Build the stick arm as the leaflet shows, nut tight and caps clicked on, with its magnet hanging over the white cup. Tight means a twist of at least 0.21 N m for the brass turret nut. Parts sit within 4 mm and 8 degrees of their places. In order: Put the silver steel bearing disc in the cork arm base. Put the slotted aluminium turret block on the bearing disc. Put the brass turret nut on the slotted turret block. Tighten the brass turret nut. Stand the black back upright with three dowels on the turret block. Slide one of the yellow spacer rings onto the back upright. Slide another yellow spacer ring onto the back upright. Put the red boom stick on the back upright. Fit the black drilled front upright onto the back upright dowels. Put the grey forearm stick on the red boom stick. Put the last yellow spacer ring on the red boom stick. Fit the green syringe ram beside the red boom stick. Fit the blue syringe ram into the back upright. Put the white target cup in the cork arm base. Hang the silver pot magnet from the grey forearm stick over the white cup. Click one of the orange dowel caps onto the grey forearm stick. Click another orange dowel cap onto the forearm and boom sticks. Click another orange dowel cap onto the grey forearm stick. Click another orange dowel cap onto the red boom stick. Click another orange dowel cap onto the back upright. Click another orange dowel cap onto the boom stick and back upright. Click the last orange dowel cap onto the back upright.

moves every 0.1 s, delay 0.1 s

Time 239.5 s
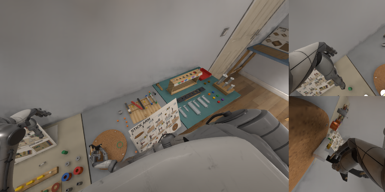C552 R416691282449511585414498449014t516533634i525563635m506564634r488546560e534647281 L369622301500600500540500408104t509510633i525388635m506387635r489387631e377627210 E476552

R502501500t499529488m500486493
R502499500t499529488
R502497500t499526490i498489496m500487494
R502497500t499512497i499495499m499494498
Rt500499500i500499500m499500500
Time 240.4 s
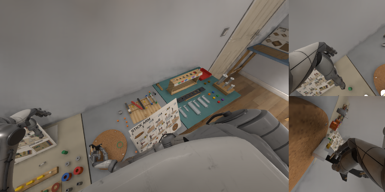C552 R416691282449512585414498449019t515531634i526566635m506566635r488546560e535647281 L369622301500600500540500408104t509510633i525388635m506387635r489387631e377627210 E476552

Rt499495500i500507500m500507500r500499502
R501499499t499492500i500511500m500512500r500499505
Ri500510500r501497507
Rt499497500r501498507
Ri500502500m501501500r501499506
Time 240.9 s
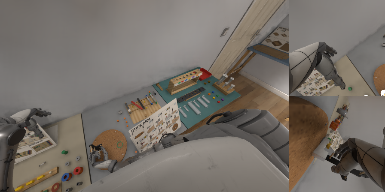C552 R416691281449511585414498449036t514524634i526576635m506577635r489545565e535647281 L369622301500600500540500408104t509510633i525388635m506387635r489387631e377627210 E476552

Rm501500500r500500504
R504498496m501500500
R507498490m500500501
R512497482
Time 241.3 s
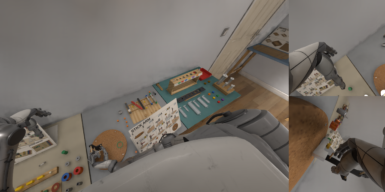C552 R416691281449512585414498449038t514523634i526577635m507578634r489543571e536647281 L369622301500600500540500408104t509510633i525388635m506387635r489387631e377627210 E476552

R516496475
R519495470
R520495468
R515496478
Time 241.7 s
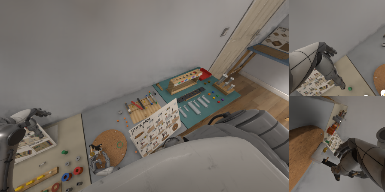C552 R422689271449512585414498449038t514523634i526577635m507578635r489543571e541649275 L369622301500600500540500408104t509510633i525388635m506387635r489387631e377627210 E476552

hold
hold
R500500500
hold
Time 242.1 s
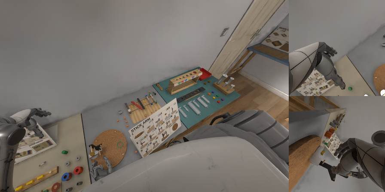C552 R425689266449512585414498449038t514523634i526577635m507578635r489543571e544649272 L369622301500600500540500408104t509510633i525388635m506387635r489387631e377627210 E476552

hold
hold
Rt499498501i499504501m500498499
Rt498490502i497513503m499486490
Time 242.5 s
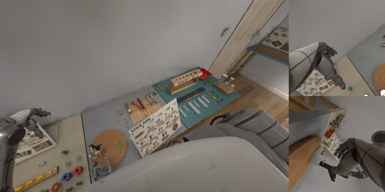C552 R425689266449511585414498449038t514523634i526577635m507578635r489543571e544649272 L369622301500600500540500408104t509510633i525388635m506387635r489387631e377627210 E476552

Rt496478502i496525502m499473473
Rt496474499i494525499m499475458
Rt497477497i494521496m502485458
Ri495511497
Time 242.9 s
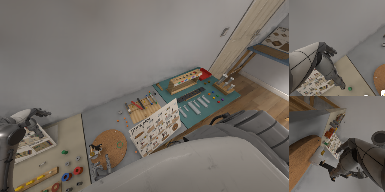C552 R425689266449512585414498449057t511503636i522601638m505552608r489543571e544649272 L369622301500600500540500408104t509510633i525388635m506387635r489387631e377627210 E476552

hold
Rm500499496
hold
R502487501499499499500
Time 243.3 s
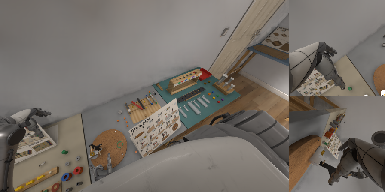C552 R425689266449512585414498449073t509490633i517612634m507548582r489543571e544649272 L369622301500600500540500408104t509510633i525388635m506387635r489387631e377627210 E476552

R504471503497499498500t500502500
R508458507494499496500t501506501i500496501
R511451512492498494500t501509500i499493501e532500492
R514449516491497494500t501510500i499490501e530499492
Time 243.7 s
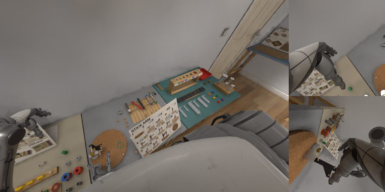C552 R427679267448518584415499448070t509493634i517611635m507547580r489543571e551649271 L369622301500600500540500408104t509510633i525388635m506387635r489387631e377627210 E476552

R515449519491498495500t502510500i500490500e522498498
R516451524491499494500t502510498i500490500e513497515
R517456528491498493500t502510494i500490496e505495533
R520465535490498490500t503511492i500490493e502492548
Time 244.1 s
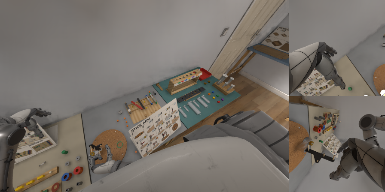C552 R432658276447535578417498444051t511506634i516598636m507547580r489543571e561649272 L369622301500600500540500408104t509510633i525388635m506387635r489387631e377627211 E476552

R521474542488499488500t502510491i500490490e500487557
R521483546488499487500t502510494i500490492
R521492548488499486500t502509496i501490495
R520500549489499485500i501490498
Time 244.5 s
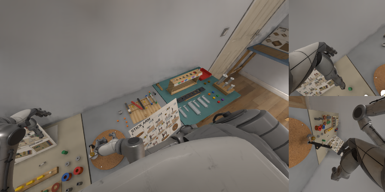C552 R441647292451555568419502441030t514519624i516584626m507547580r489543571e563643295 L369622301500600500540500408104t509510633i525388635m506387635r489387631e377627210 E476552

R519505550489499485500i501494499
R519509550489499486500t500502500i500495500
R519511549489499487500t500503500i500496500
R519513547489499487500t501505500
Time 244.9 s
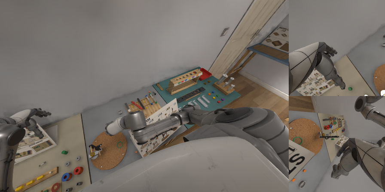C552 R449650312463574556422508438020t515525622i517574624m507547580r489543571e568629320 L369622300500600500540500408104t509510633i525388635m506387635r489387631e377627210 E476552

R521515546490499488500
R522517545490498489500t500501500i500498499
R524519544490498489500t500504499i501493498m500500498r500500499
R526520542490498491500t500501500i500499500m500501500r500500501
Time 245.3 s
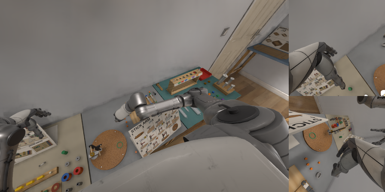C552 R458657332476587543425512434014t516529622i518572624m507547580r489543571e574611336 L369622300500600500540500408104t509510633i525388635m506387635r489387631e377627209 E476552

R527521540491498492500t500504499i500497499m500500499r500500499
R529523538491497493500t500500501i500503501m500500501r500500501
R530524536491497493500e502479511
R531525534492497494500
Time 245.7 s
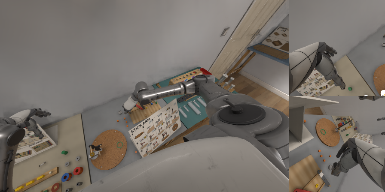C552 R472669351487595529430512429010t517532622i518569623m507547579r489543571e578594345 L369622300500600500540500408104t509510633i525388635m506387635r489387631e377627209 E476552

R532526532492497496500
R533528530492497496500
R533528529492497496500
R532530528493497496500
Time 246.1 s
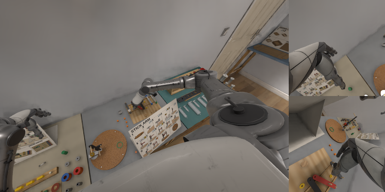C552 R484679363491598518433508426012t516531622i518571624m507547580r489543571e578592346 L369622300500600500540500408104t509510633i525388635m506387635r489387631e377627209 E476552

R532532527493497496500
R529534526492497496500
R526537523492497495500
R518537515494498495500
